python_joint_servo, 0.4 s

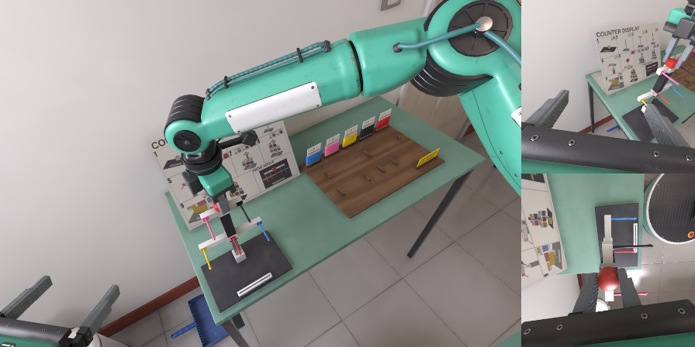R joints 124 -7 -116 74 132 -75 147, 565 145 1057, 0 0 -100, -99 -17 0, 29. L joints 7 47 38 132 -97 83 -12, 479 410 1100, 79 -46 -40, -53 -84 -9, 110. Torso joints 576. Base. Camera 196 164 1515, 64 -21 -74, -42 -90 -11
right.servo_j([2.158, -0.120, -2.027, 1.283, 2.299, -1.309, 2.564])
right.gripper.move(0.029)
left.servo_j([0.121, 0.812, 0.657, 2.298, -1.694, 1.446, -0.207])
left.gripper.move(0.110)
torso.move(0.576)
base.move(0.000, 0.000, 0.000)

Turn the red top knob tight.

right.servo_j([2.158, -0.120, -2.027, 1.284, 2.300, -1.310, 2.564])
right.gripper.move(0.041)
